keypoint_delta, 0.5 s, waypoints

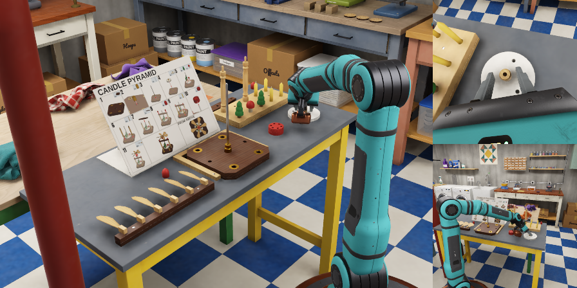R 313 870 1850, 15 74 65, 97 0 -22, 46. Base. Camera 904, -1 48 88, 100 3 0

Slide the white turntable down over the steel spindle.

R501504503 B500500500
